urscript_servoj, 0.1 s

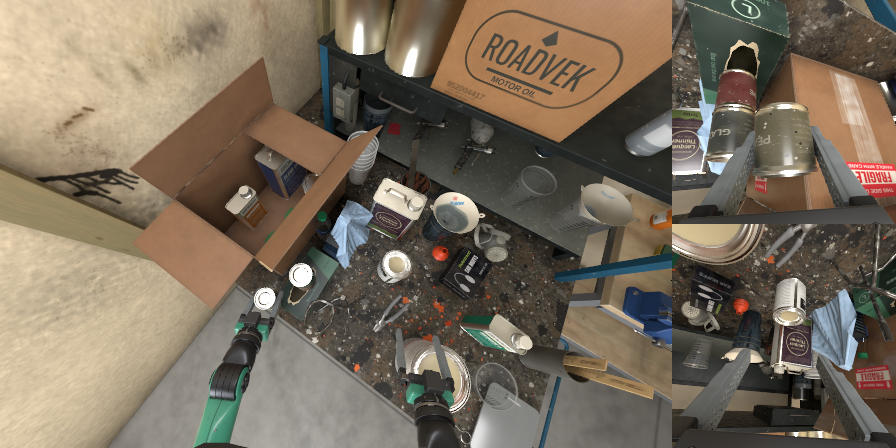R joints -1 -46 141 -1 -45 1, 228 -200 323, 76 0 -65, 0 100 0, 80. L joints 4 -34 114 0 -30 0, 267 219 227, 76 6 -64, -8 100 -1, 59. Torso joints 632. Base. Head 10 69. Camera 255 10 943, 36 6 -93, 17 -98 0
servoj([-0.0099, -0.8014, 2.4596, -0.0136, -0.7888, 0.0148]) # right
rq_move(0) # right
servoj([0.0753, -0.5996, 1.9898, 0.0049, -0.5199, 0.0004]) # left
rq_move(67) # left
set_torso([0.632])
set_base([0.000, 0.000, 0.0000])
set_head([0.1743, 1.1999])

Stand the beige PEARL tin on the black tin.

servoj([-0.0416, -0.6175, 2.1129, 0.0110, -0.6249, -0.0022]) # left
rq_move(98) # left
